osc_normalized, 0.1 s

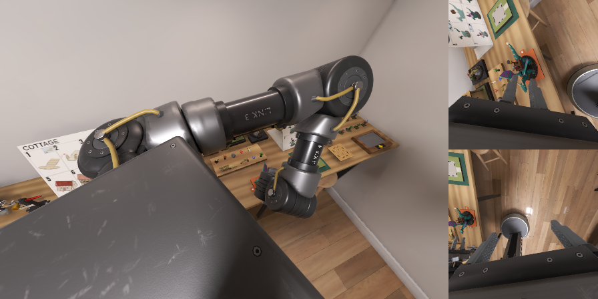R 513 -280 449, 0 0 -100, 0 -100 0, 110. L 412 133 199, 54 13 -83, -71 -46 -54, 24. Base. Head 50 53. Camera 98 57 760, 39 47 -80, 77 -64 0

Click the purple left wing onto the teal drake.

[0.000, 0.000, 0.000, 0.000, 0.000, 0.000, -1.00, 0.000, 0.000, 0.000, 0.000, 0.000, 0.000, 0.56, 0.000, 0.000, 0.000, 0.000, 0.000]
